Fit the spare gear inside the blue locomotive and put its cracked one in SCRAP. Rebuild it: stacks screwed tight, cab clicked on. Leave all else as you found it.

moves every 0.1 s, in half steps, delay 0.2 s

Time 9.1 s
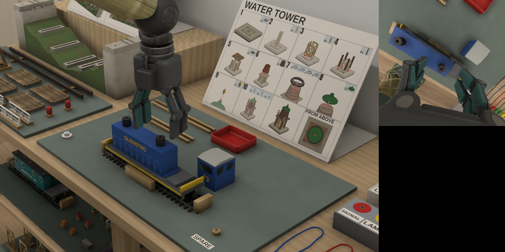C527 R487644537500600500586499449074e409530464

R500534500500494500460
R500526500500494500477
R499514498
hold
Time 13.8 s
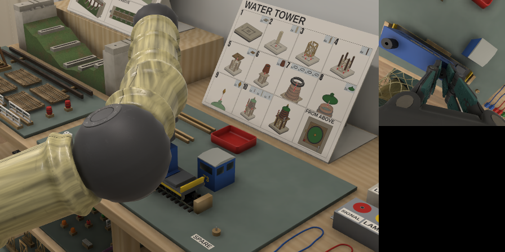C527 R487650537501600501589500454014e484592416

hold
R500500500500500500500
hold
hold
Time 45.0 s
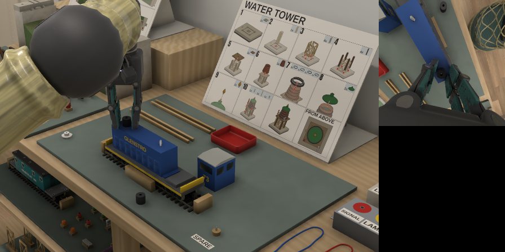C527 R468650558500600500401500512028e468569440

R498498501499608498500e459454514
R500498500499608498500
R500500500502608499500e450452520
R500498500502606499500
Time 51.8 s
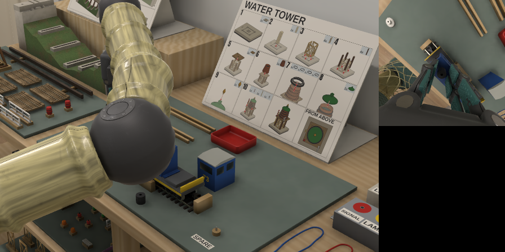C527 R468650558501600500593499464028e484600439

R500500500502606499500
R500498500502608499500e486464497
R499498498500608500500
R500502500500608500500e486466500
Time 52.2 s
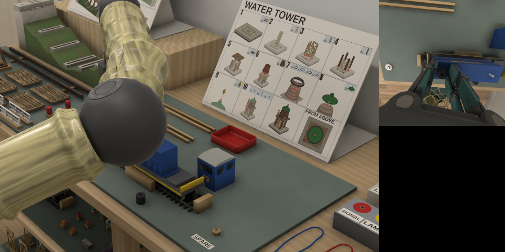C527 R468650558501600500540500408028e481593439

R500500500502608499500
R498498501502608499500e481462501
R500498500500608500500
R500500500500608500500e478460503
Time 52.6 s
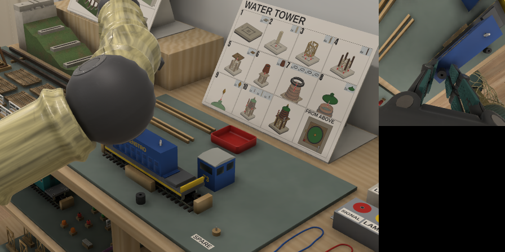C527 R468650558501600500461500408028e478585439

R500498500500608500500
R497498499500608500500e475458505
R498498501502608499500
R500500500502608499500e470456506
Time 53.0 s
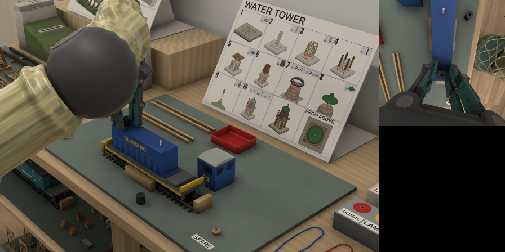C527 R468650558500600499407500465028e473576439

R500498500500608500500
R500500500500608500500e465456512
R500500500500608500500
R500500500500606500500e457454515
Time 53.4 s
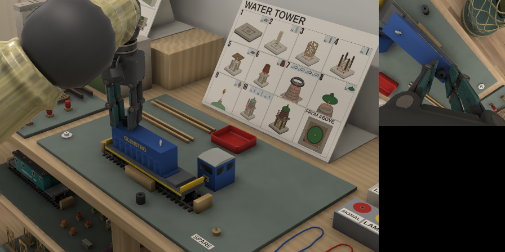C527 R468650558500600500410500543028e466566441

R500498500500606500500e454454518
R498498501499608498500e450454520
R499498498499608498500
R497500499502608499500e442454526
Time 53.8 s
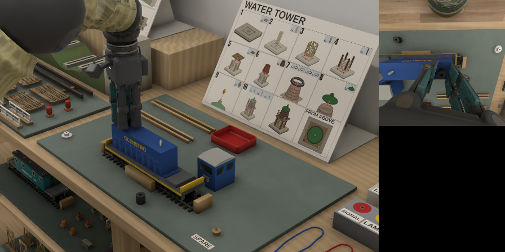C527 R468650558500600500469500595028e457556444

R500498500502608499500
R500498500500608500500e437458532
R498498501500608500500
R500500500500606500500e433466537
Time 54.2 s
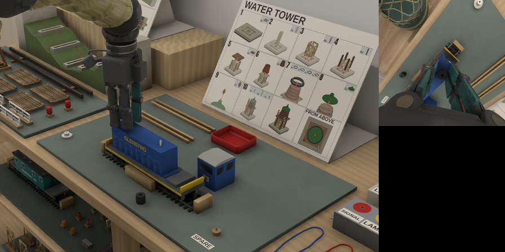C527 R468650558500600500548500588028e444546450

R500500500501606497500e431470538
R500498500501608497500
R498498501500608500500e424476548
R498498501500584500500
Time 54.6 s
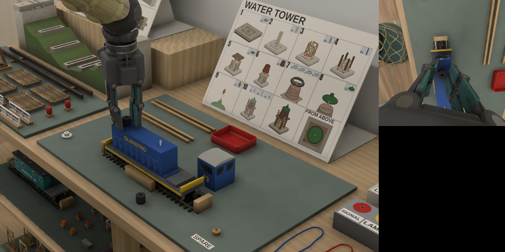C527 R468651558500600500596500527028e429538458

R502500499500540500500
hold
R500500500
hold
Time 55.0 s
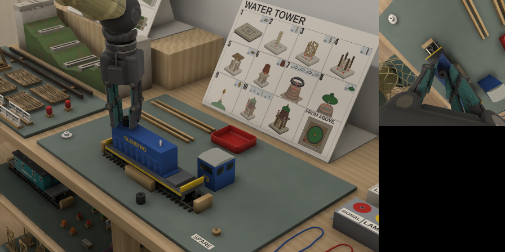C527 R468650558500600500598500478028e417534466

hold
R500500500500500500472
hold
hold
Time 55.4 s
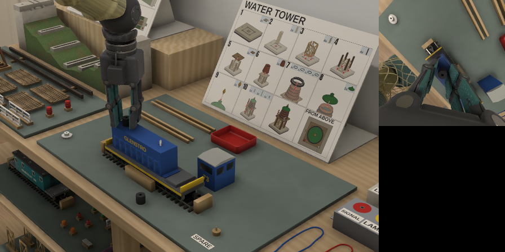C527 R467651558500600500598500479028e417534466

hold
R497500499500492500500
R497500499500456500500e534506476
R497500499500414500500
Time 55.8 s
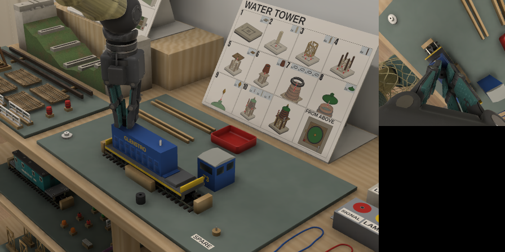C527 R468651558500600500598500479014e417535466

R500500500500394500500e576524452
R500500500498392501500
R500500500498392501500e577536456
R497500499499392503500
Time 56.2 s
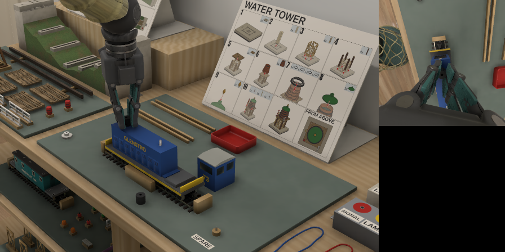C527 R468650558501600500592499540014e428537459

R497500499499392503500e573542461
R497500499499392503500
R497500499499392503500e568550468
R497500499499390503500
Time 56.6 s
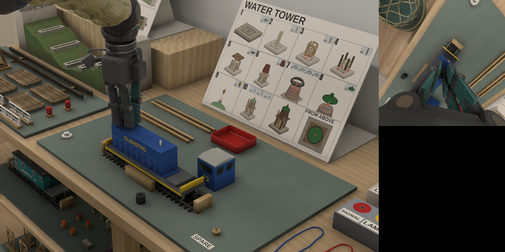C527 R468650558501600500534500594014e443545450

R499500498498390504500e562554477
R497500499498392501500e558554479
R497500499498392501500
R499500498497392502500e547554487
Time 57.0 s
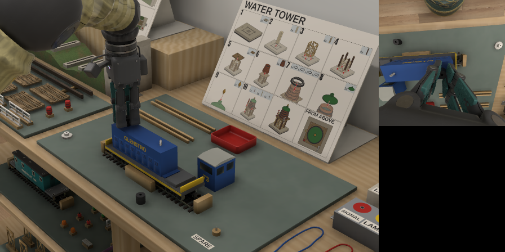C527 R468650558501600500455500589014e456555444

R497500499497392502500
R499500498497392502500e540552491
R497500499498392501500
R498500501498392501500e533550494
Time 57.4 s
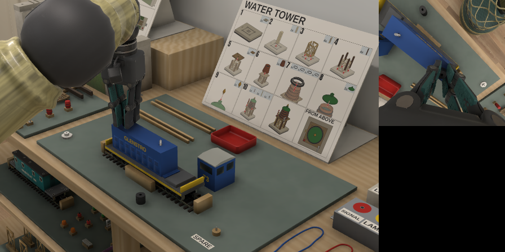C527 R468650558501600500404501529014e466565441

R497500499498392501500
R497500499498392501500e528548498
R497500499498392501500
R500500500498392501500e524546500
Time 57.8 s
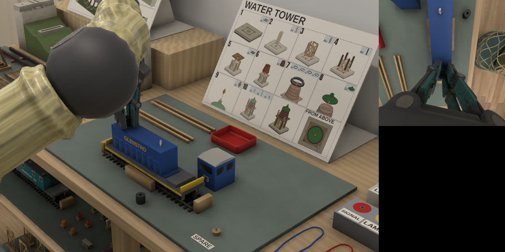C527 R468650558501600500413501451014e473575439

R498500501498392501500
R498500501498392501500e520542501
R498500501498392501500e518542502
R500500500498392501500e517540503
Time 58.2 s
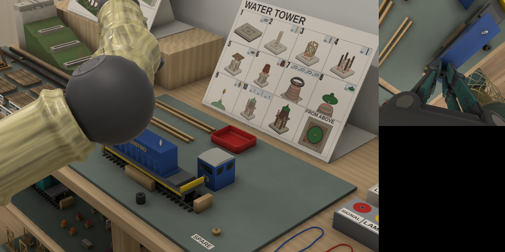C527 R468650558501600500475501403014e478585438

R498500501498392501500e515538504
R498500501498392501500e513536505
R498500501497394499500e512534506
R498500501497396499500
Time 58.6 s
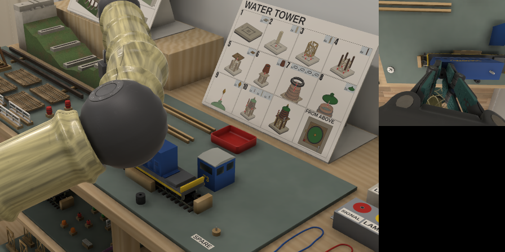C527 R468650558501600501553500415014e481593438

R498500501498396501500e507526507
R498500501498400501500e509532506
R500498500500432500500
R500496500500472500500
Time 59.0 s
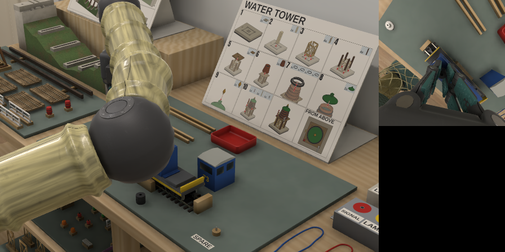C527 R468650558500600500597500477014e484600439

R497494499
R498494501
hold
R500498500
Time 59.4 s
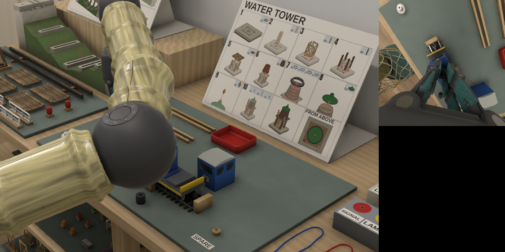C527 R468649558500600500600500498014e484602439

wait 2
R500490500500512500500
R497480499500530500500e494484499
R491478494500558500500e492474496
R485486489500584500500e492470489
